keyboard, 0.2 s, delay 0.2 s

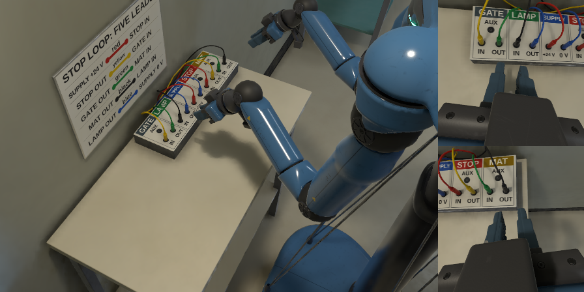R 125 990 1233, -64 74 22, 33 0 94, 21. L -45 991 902, -55 73 40, 58 -1 82, 21. Base. Camera 1156, 0 79 62, 100 -1 0

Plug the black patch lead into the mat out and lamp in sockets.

esc
